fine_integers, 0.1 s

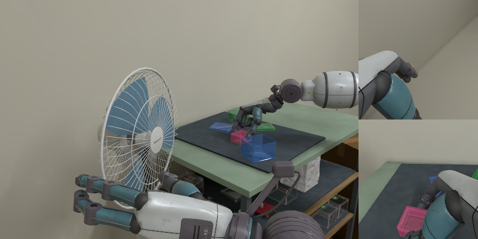R 813 -497 45, 22 53 -82, 92 -39 0, 31, tips 24 21 153, 22 91 154, 9 55 79. L 711 367 283, 92 -40 -2, -39 -89 -24, 119, tips 21 14 152, 30 -130 154, 6 -130 154. Base. Camera 421 722 537, 46 -83 -32, -88 -48 -3
81253,-49727,4491,-22547,-14994,-7138,3129,2427,2133,15314,2236,9058,15413,878,5546,7935,71123,36673,28296,20526,-6941,21152,11900,2137,1352,15194,2994,-12963,15359,579,-13015,15447,0,0,0

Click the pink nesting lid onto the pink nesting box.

81309,-49661,4585,-22573,-14932,-6983,1616,2414,5628,14408,2621,5904,14536,877,5568,7986,71252,36589,28270,20540,-6950,21141,11900,2135,1348,15195,2994,-12955,15362,579,-13005,15449,-1,-13,-1
